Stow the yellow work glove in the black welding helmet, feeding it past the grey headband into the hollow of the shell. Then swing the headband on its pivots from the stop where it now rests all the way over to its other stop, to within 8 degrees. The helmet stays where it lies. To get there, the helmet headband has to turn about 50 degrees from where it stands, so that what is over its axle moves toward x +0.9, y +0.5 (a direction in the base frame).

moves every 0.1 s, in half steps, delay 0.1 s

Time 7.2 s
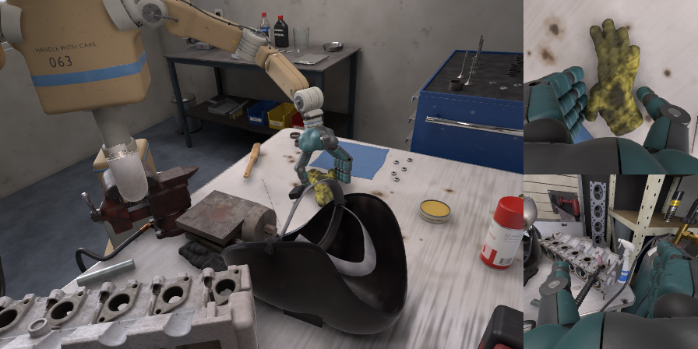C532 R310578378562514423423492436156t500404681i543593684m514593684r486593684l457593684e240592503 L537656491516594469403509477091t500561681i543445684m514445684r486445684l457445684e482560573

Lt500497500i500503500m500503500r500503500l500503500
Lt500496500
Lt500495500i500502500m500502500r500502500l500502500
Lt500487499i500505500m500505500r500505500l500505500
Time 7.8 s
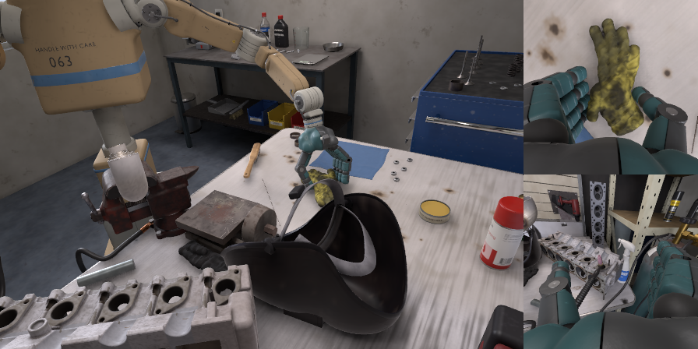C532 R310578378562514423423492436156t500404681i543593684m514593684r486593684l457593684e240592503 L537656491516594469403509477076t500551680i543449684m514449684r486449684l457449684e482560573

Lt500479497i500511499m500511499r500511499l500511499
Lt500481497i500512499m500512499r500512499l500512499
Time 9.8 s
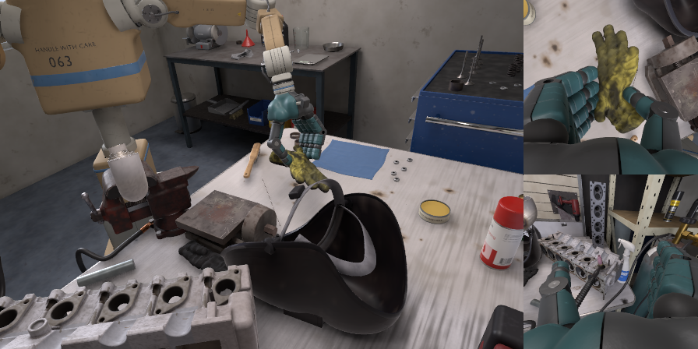C532 R310578378562514423423492436156t500404681i543593684m514593684r486593684l457593684e240592503 L510618468516594470412499452045t500538681i543467684m514467684r486467684l457467684e491536568

L424466432496482507500t500491498i500504499m500504499r500504499l500504499
L426470429498482509500t500488498i500505499m500505499r500505499l500505499
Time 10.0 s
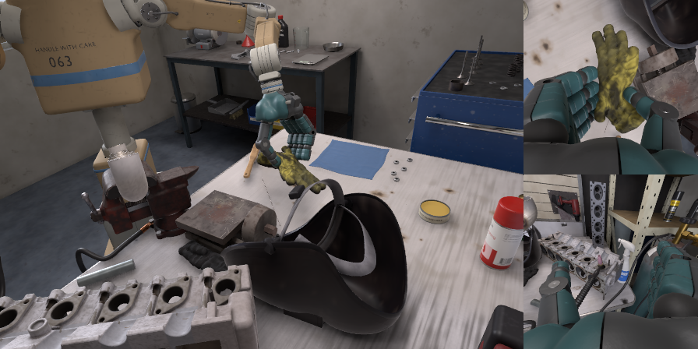C532 R310578378562514423423492437156t500404681i543593684m514593684r486593684l457593684e240592503 L502615460515594470416496446046t500538681i543467684m514467684r486467684l457467684e490545563

L426474426498484509500t500488497
L428480423496484507500
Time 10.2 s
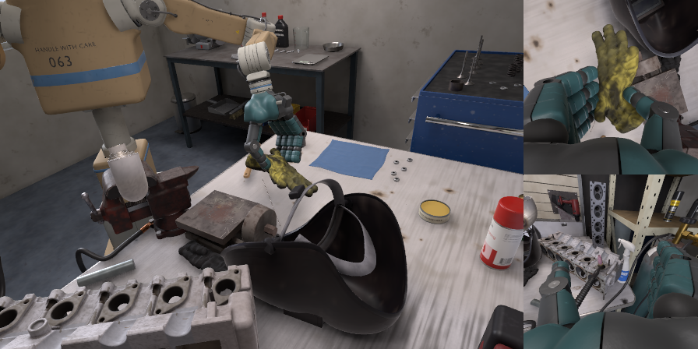C532 R310578378562514423423492437156t500404681i543593684m514593684r486593684l457593684e240592503 L495612452514594470420493440044t500537681i543467684m514467684r486467684l457467684e487556555

L433484421498482506500
L435488418498482506500t500491498
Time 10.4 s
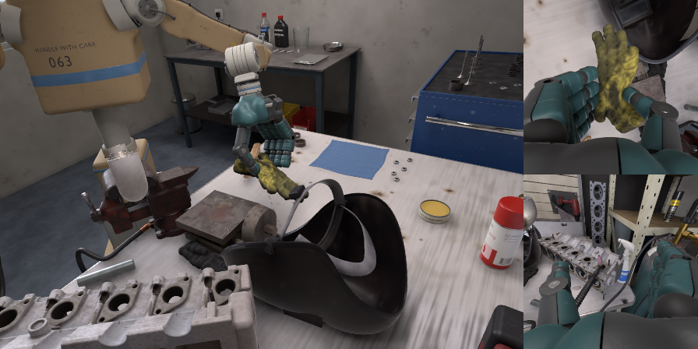C532 R310578378562514423423492437156t500404681i543593684m514593684r486593684l457593684e240592503 L488611444514594470425491435043t500536680i543467684m514467684r486467684l457467684e482567544

L436490417498484506500i500504499m500504499r500504499l500504499
L440496415498484506500
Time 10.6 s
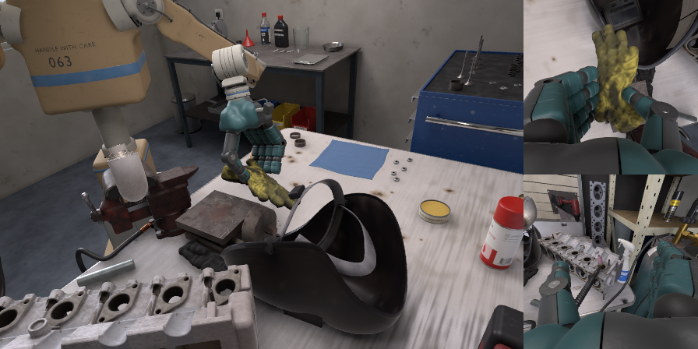C532 R310579377562514423423492437156t500404681i543593684m514593684r486593684l457593684e240592503 L481610434513595471429488430043t500536680i543467684m514467684r486467684l457467684e474575532

L442498413496484505500t500492498
L446502414496484505500
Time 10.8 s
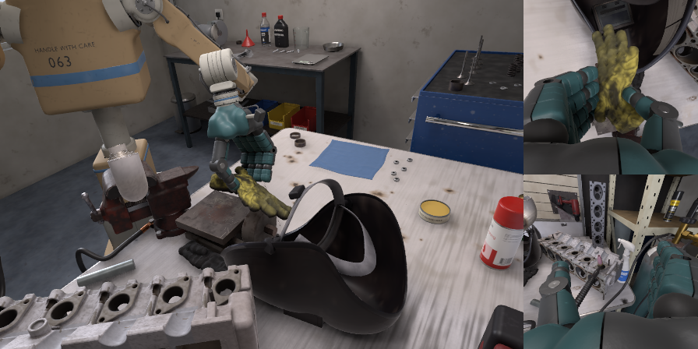C532 R310579378562514423423492437156t500404681i543593684m514593684r486593684l457593684e240592503 L475611424513595471434486426043t500536680i543467684m514467684r486467684l457467684e466580520

L453502422496486505500
L462502436496488505500
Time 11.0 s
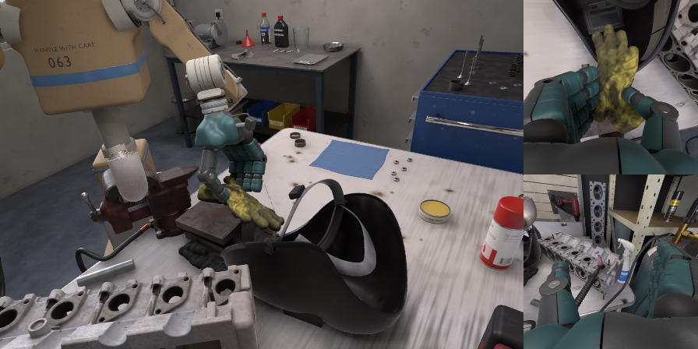C532 R309579377562514423423492437156t500404681i543593684m514593684r486593684l457593684e240592503 L469611415513595471438484423043t500536680i543467684m514467684r486467684l457467684e459582510

L472502452497492503500
L485500475497496500500
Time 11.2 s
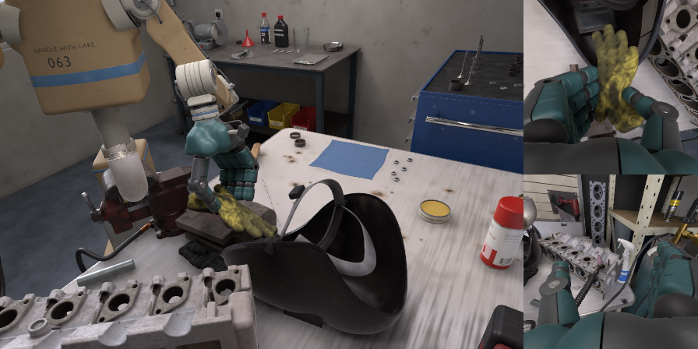C532 R309579377562514423423492437156t500404681i543593684m514593684r486593684l457593684e240592503 L466612409512595471441483421043t500536680i543467684m514467684r486467684l457467684e454583505

hold
hold
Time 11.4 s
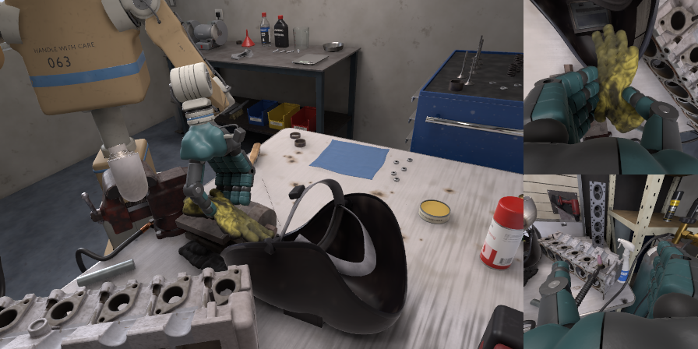C532 R309579377562514423423492436156t500404681i543593684m514593684r486593684l457593684e240592503 L465612408513595470442483421043t500536680i543467684m514467684r486467684l457467684e453583504

hold
hold
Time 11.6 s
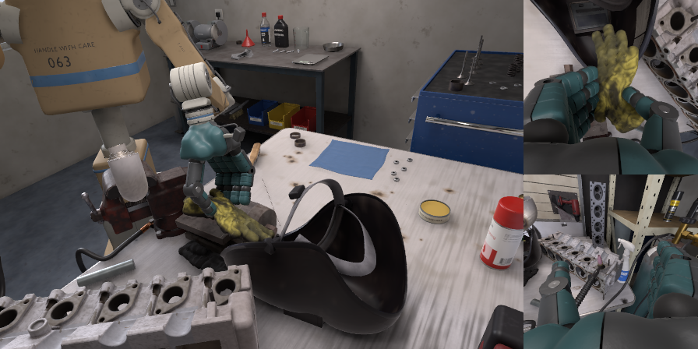C532 R309578378562514423423492436156t500404681i543593684m514593684r486593684l457593684e240592503 L465612408513594470442483421043t500536680i543467684m514467684r486467684l457467684e453583504

hold
L502498501
L503500503
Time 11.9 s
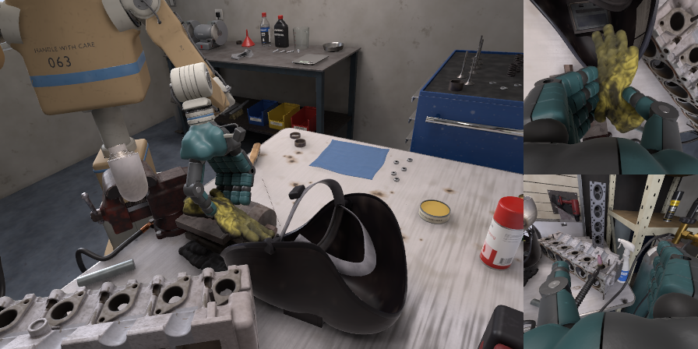C532 R309579378562514423423492436156t500404681i543593684m514593684r486593684l457593684e240592503 L465612408513594470442483421043t500536680i543467684m514467684r486467684l457467684e453583504

L503498503
hold
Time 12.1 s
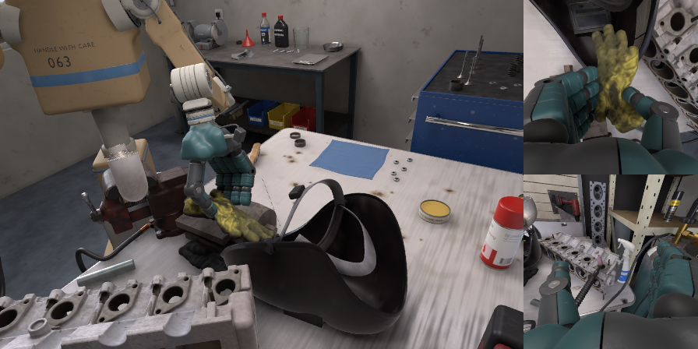C532 R309579378562514423423492436156t500404681i543593684m514593684r486593684l457593684e240592503 L466613408513594470442483421043t500536680i543467684m514467684r486467684l457467684e453583504

hold
hold
L515510494502498501500
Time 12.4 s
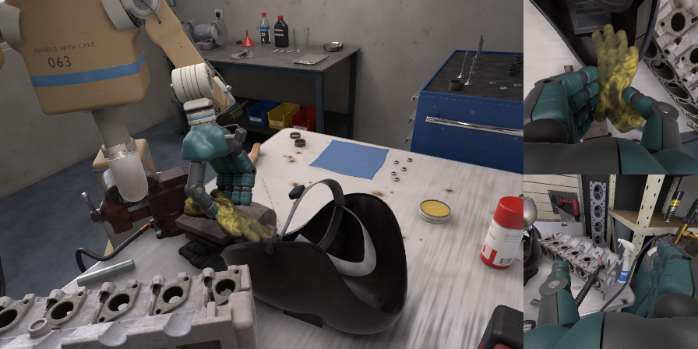C532 R309579378562514423423492436156t500404681i543593684m514593684r486593684l457593684e240592503 L466612408513594470442483421043t500536680i543467684m514467684r486467684l457467684e453583504

L531526484505498504500
L545538477506498505500
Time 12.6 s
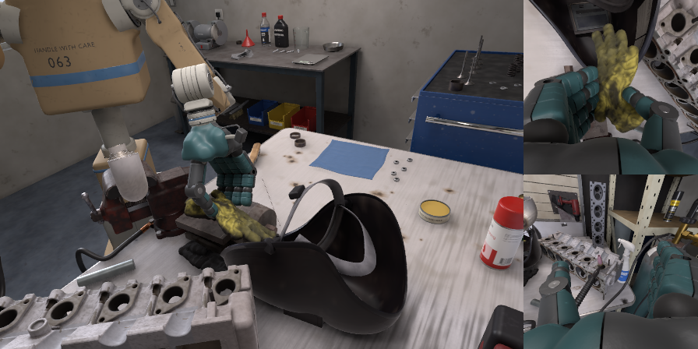C532 R309578378562514423423492436156t500404681i543593684m514593684r486593684l457593684e240592503 L468615407512595471442483420043t500536680i543467684m514467684r486467684l457467684e454581503

L551542472505496504500
L554546472506496502500
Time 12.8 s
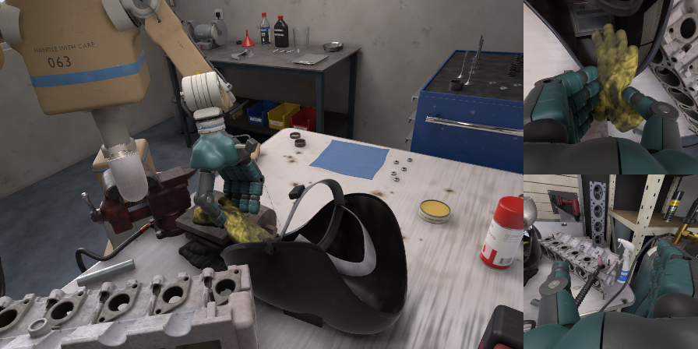C532 R309579378562514423423492436156t500404681i543593684m514593684r486593684l457593684e240592503 L473619404510596474443484419043t500536680i543467684m514467684r486467684l457467684e455579499

L551544472503496503500
L547540471497496500500
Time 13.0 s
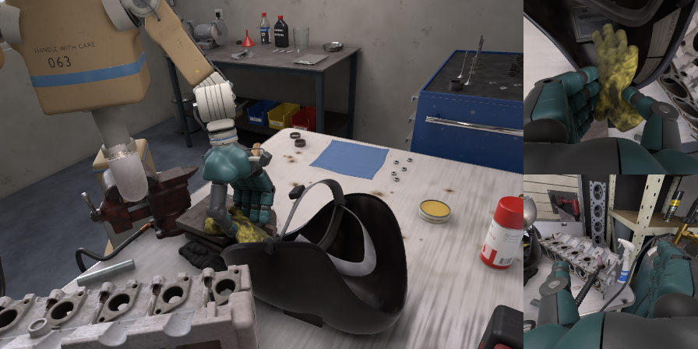C532 R309579377562514423423492436156t500404681i543593684m514593684r486593684l457593684e240592503 L479625401509597476445485418043t500536680i543467684m514467684r486467684l457467684e455575495

L544536471492496501500
L540532473484496500500
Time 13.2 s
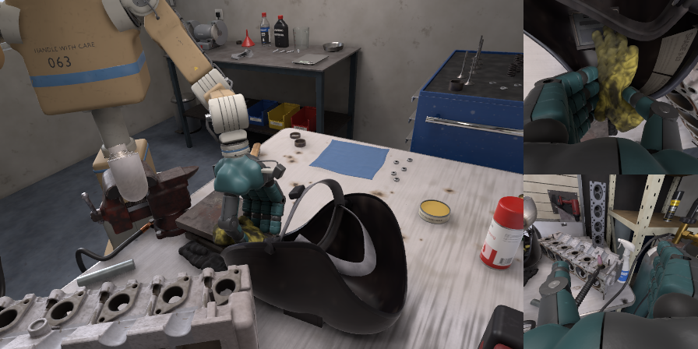C532 R309579378562514423423492436156t500404681i543593684m514593684r486593684l457593684e240592503 L484630398509597475446484417043t500536680i543467684m514467684r486467684l457467684e455573493

L538528472478496498500
L536520472480496496500
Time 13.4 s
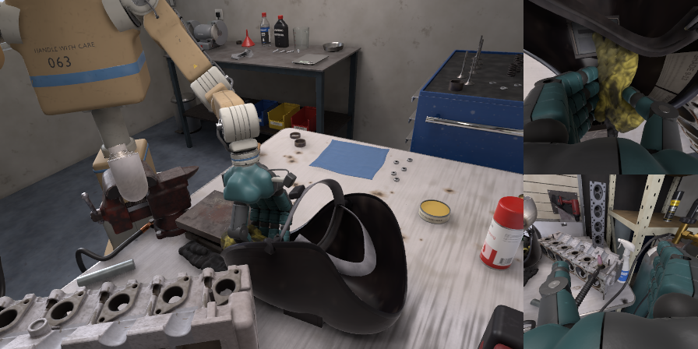C532 R309579378562514423423492436156t500404681i543593684m514593684r486593684l457593684e240592503 L489634394509595470447479418043t500536680i543467684m514467684r486467684l457467684e455572493

L534512471483496496500
L530506473487496497500
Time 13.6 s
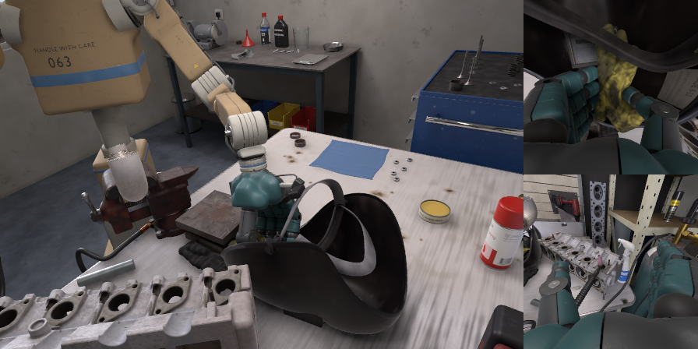C532 R309578378562514423423492436156t500404681i543593684m514593684r486593684l457593684e240592503 L492636391510593464448474419043t500536680i543467684m514467684r486467684l457467684e456571492

L523502478490496497500m500503499l500503499
L513496487t500499500i500497500m500497500r500497500l500497500
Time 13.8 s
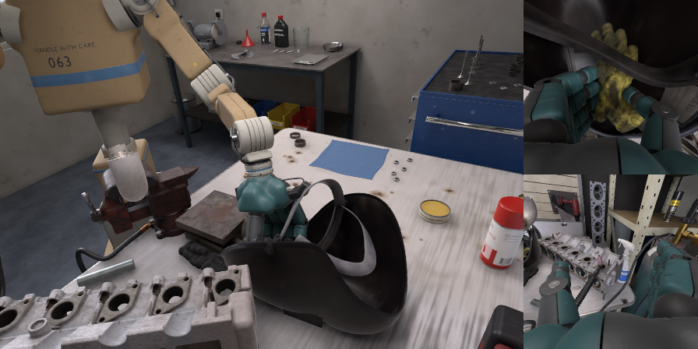C532 R309579378562514423423492436156t500404681i543593684m514593684r486593684l457593684e240592503 L496637388511591461449471419043t500536680i543467684m514467684r486467684l457467684e455569490

Lt500512500i500486500m500486500r500486500l500486500
Lt500520500i500480500m500480500r500480500l500480500
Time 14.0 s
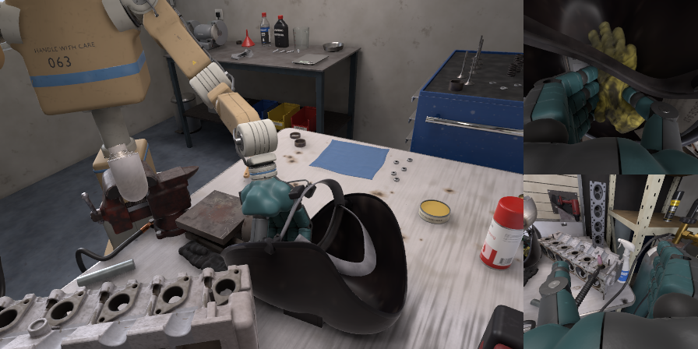C532 R309579377562514423423492436156t500404681i543593684m514593684r486593684l457593684e240592503 L497637386512591459449470419048t500538680i543465684m514465684r486465684l457465684e455569489

Lt500519500i500483500m500483500r500482500l500482500
L497496503t500517499r500486499l500486499
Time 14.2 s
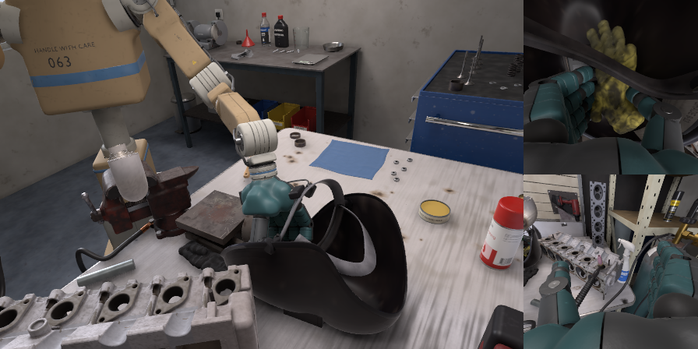C532 R310578378562514423423492436156t500404681i543593684m514593684r486593684l457593684e240592503 L497637386512590459449470419071t500549681i543452684m514452684r486452684l457452684e455569490

Lt500511499l500491499
Lt500504500r500497500l500498500
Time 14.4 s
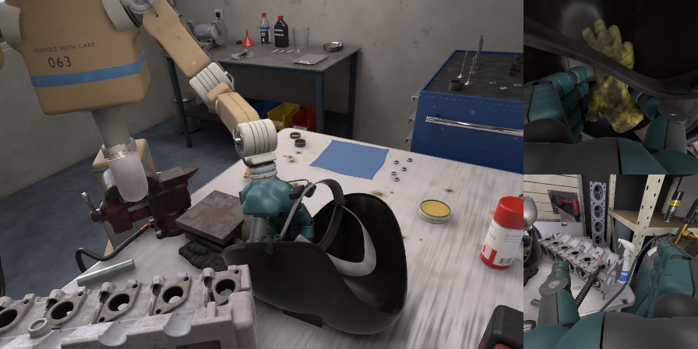C532 R309578378562514423423492436156t500404681i543593684m514593684r486593684l457593684e240592503 L497637386512590459449470419086t500557680i543445684m514445684r486445684l457445684e455569490

Lt500501500i500501500m500501500r500501500l500501500
hold
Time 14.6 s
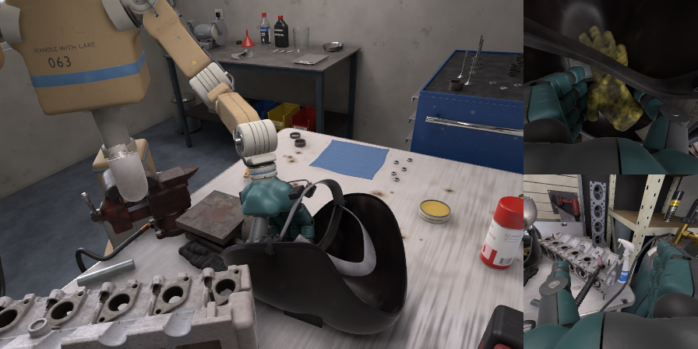C532 R309579378562514423423492436156t500404681i543593684m514593684r486593684l457593684e240592503 L497637386512590459449470419089t500559680i543444684m514444684r486444684l457444684e455569490

Lt500499500
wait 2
Lr500501500
hold
L496494505
hold
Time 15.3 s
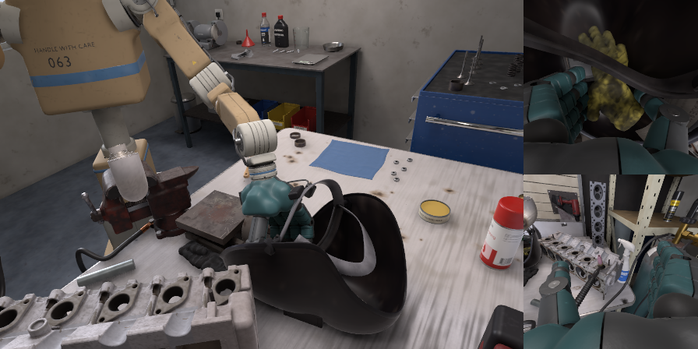C532 R309579378562514423423492436156t500404681i543593684m514593684r486593684l457593684e240592503 L497637386512590459449470419088t500559680i543445684m514445684r486445684l457445684e455569490

L496494505r500502500
hold
hold
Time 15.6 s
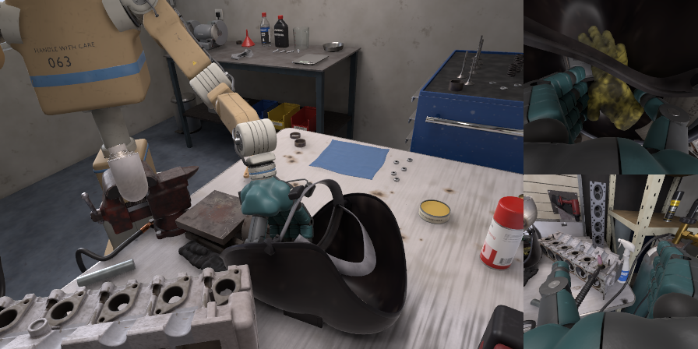C532 R309578378562514423423492436156t500404681i543593684m514593684r486593684l457593684e240592503 L497637387512590459449470419088t500559680i543445684m514445684r486445684l457445684e455569490

L496492507t500503500i500497500m500497500r500498500l500497500
L494488511t500506500i500493500m500493500r500493500l500493500
L494484511r500492499
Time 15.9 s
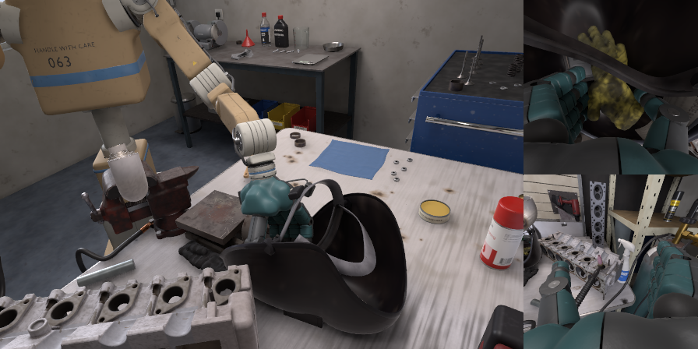C532 R309579378562514423423492436156t500404681i543593684m514593684r486593684l457593684e240592503 L496637387512590459449470419090t500559680i543444684m514444684r486444684l457444684e456570491

L494484511r500495500
L494488511r500498500
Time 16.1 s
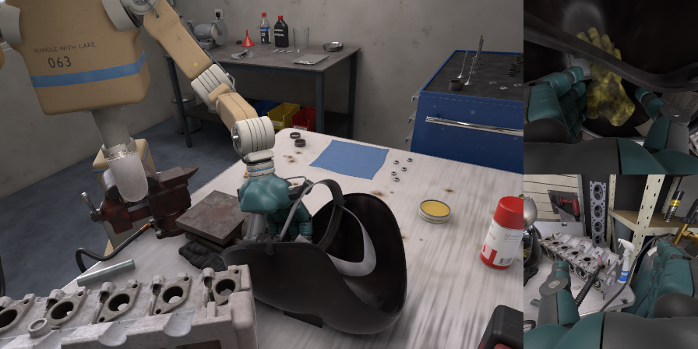C532 R309578378562514423423492436156t500404681i543593684m514593684r486593684l457593684e240592503 L496635388512590459449470419098t500563680i543439684m514439684r486439684l457439684e456571493

L495490509
hold
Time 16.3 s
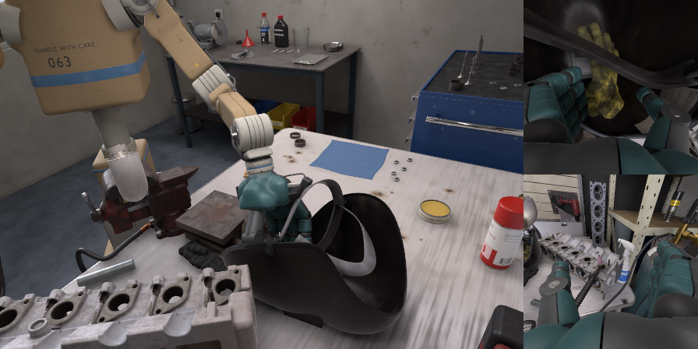C532 R309578378562514423423492436156t500404681i543593684m514593684r486593684l457593684e240592503 L495635389512590459449470419100t500564680i543438684m514438684r486438684l457438684e456572493

hold
hold
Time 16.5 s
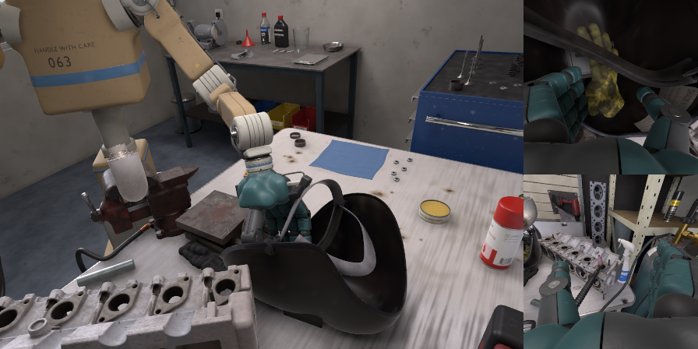C532 R309579378562514423423492436156t500404681i543593684m514593684r486593684l457593684e240592503 L495634389512590459449470419100t500564680i543438684m514438684r486438684l457438684e457572494

hold
L491486514501502498500
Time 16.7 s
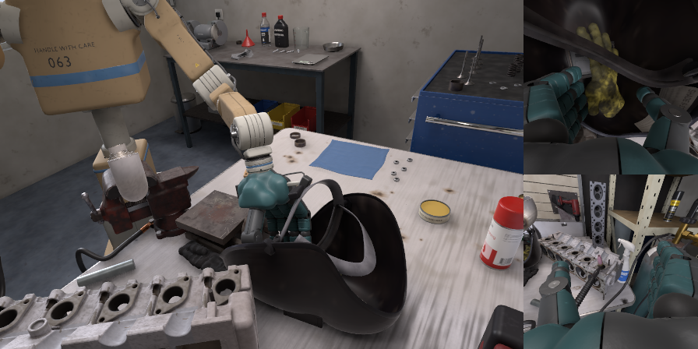C532 R309579378562514423423492436156t500404681i543593684m514593684r486593684l457593684e240592503 L495634389512590459449470419100t500564680i543438684m514438684r486438684l457438684e457572494

L484474526500504497500
L481462533500504497500
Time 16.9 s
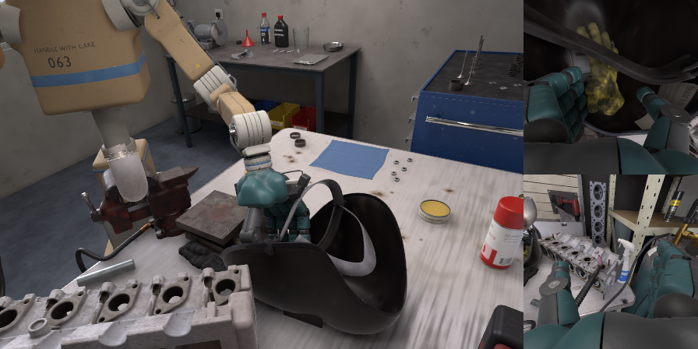C532 R310579377562514423423492436156t500404681i543593684m514593684r486593684l457593684e240592503 L494632391513590459448471420100t500564680i543438684m514438684r486438684l457438684e457574497

L479452535500506497500
L483436527499510494500
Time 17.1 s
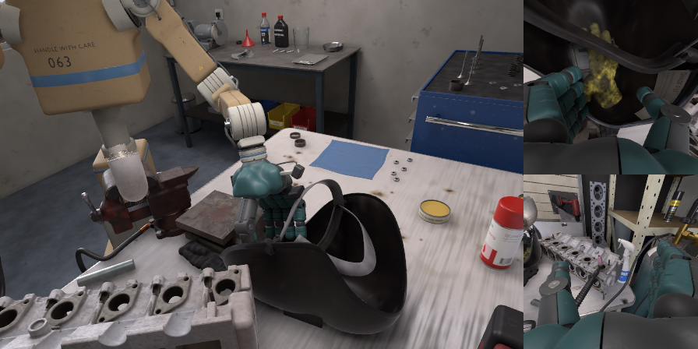C532 R309578378562514423423492436156t500404681i543593684m514593684r486593684l457593684e240592503 L492627394513590459446472421100t500564680i543438684m514438684r486438684l457438684e459576501

L488424518499512494500t500497500i500502500m500502500r500502500l500502500
L490410512501514493500t500495500i500505500m500505500r500505500l500505500
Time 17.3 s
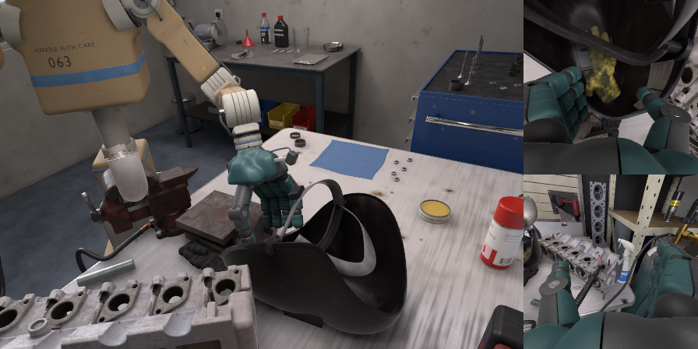C532 R309578378562514423423492436156t500404681i543593684m514593684r486593684l457593684e240592503 L490620396514590458442473424100t500564680i543438684m514438684r486438684l457438684e461576504

L492398509502516491500
L493394505500516490500t500495500i500505500m500505500r500505500l500505500
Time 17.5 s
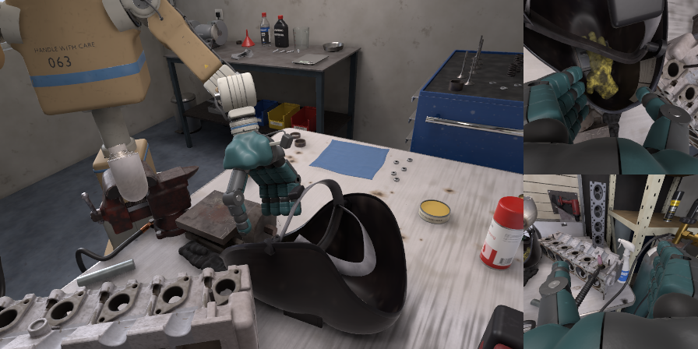C532 R310579378562514423423492436156t500404681i543593684m514593684r486593684l457593684e240592503 L489610397514589457437475427094t500561680i543442684m514442684r486442684l457442684e464573504

L497394503499518492500t500497500i500501500m500501500r500501500l500501500
L511398496499518492500t500491500i500503500m500503500r500503500l500503500
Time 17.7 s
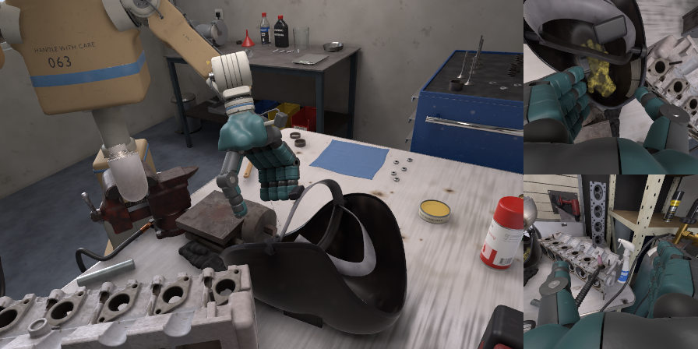C532 R309579378562514423423492436156t500404681i543593684m514593684r486593684l457593684e240592503 L489599397515589456431477431090t500559680i543443684m514443684r486443684l457443684e466570503

L526404487500516490500t500498500i500501500m500501500r500501500l500501500
L538420479502514491500t500493500i500503500m500503500r500503500l500503500
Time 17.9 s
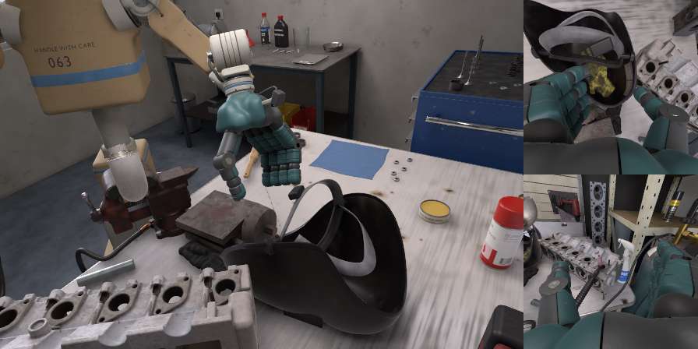C532 R309578378562514423423492436156t500404681i543593684m514593684r486593684l457593684e240592503 L492589396515588455426480435086t500556680i543444684m514444684r486444684l457444684e469564500

L544434471501512493500t500502500i500501500m500501500r500501500l500501500
L542454475499508494500
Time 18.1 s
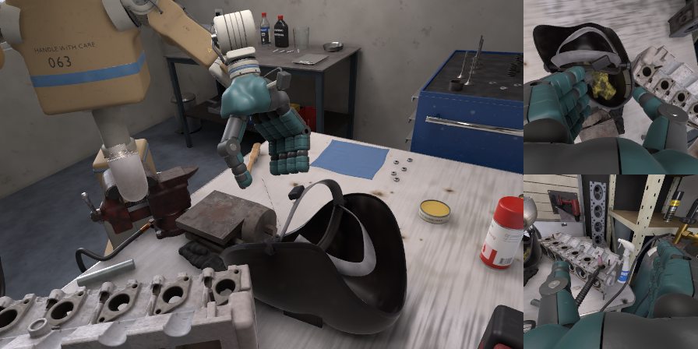C532 R309579378562514423423492436156t500404681i543593684m514593684r486593684l457593684e240592503 L496582393515588455423482439084t500555680i543445684m514445684r486445684l457445684e470558496

L534468481498506496500
L518484494
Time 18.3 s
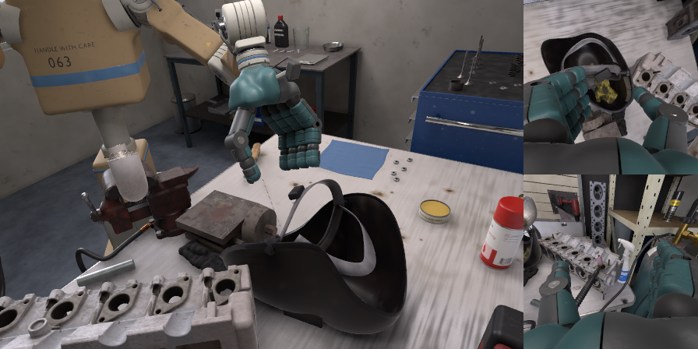C532 R310579377562514423423492436156t500404681i543593684m514593684r486593684l457593684e240592503 L501579390515588455421483441086t500557680i543445684m514445684r486445684l457445684e470554493

L504492501
L497496503
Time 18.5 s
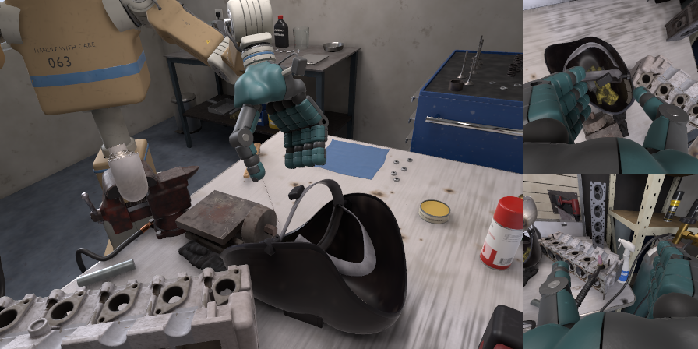C532 R310578378562514423423492436156t500404681i543593684m514593684r486593684l457593684e240592503 L501578390515588455421483441087t500557680i543445684m514445684r486445684l457445684e470553493

hold
hold
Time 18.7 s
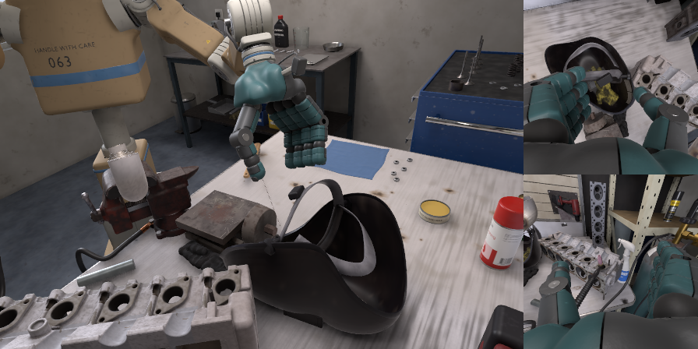C532 R310578378562514423423492436156t500404681i543593684m514593684r486593684l457593684e240592503 L501578390515588454421483441087t500557680i543445684m514445684r486445684l457445684e470553493

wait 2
L497498503
hold
